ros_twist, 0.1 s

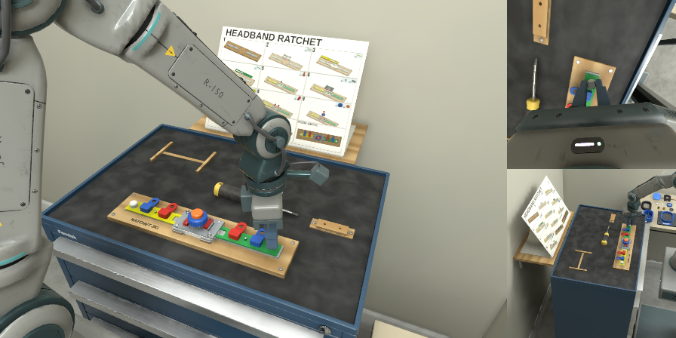R 411 -192 50, 4 -9 -100, -92 -38 0, 16. Base. Camera -39 -368 538, 74 35 -57, 43 -90 0

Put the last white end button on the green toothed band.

twist: {linear: {x: 0.001, y: 0.000, z: -0.016}, angular: {x: 0.00, y: 0.00, z: 0.00}}
gripper: {position: 0.000}
cmd_vel: {linear: {x: 0.000, y: 0.000}, angular: {z: 0.00}}
